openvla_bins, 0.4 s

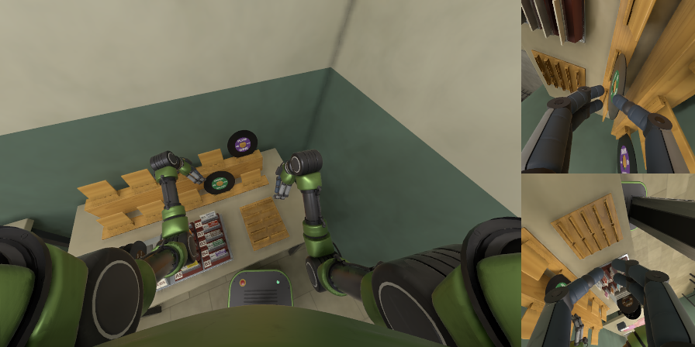R 72 81 729, -27 73 63, 10 67 -74, 12, tips 0 -15 145, 12 14 147, -12 14 147. L -308 25 901, 47 50 73, -45 -57 68, 11, tips 0 15 145, 12 -14 147, -12 -14 147. Base. Camera 974, 0 -56 -83

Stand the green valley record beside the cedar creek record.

128 128 128 128 128 128 23 128 128 128 128 128 128 128 128 128 144 123 153 126 135 137 24 128 128 128 128 128 128 128 128 128 128 128 128
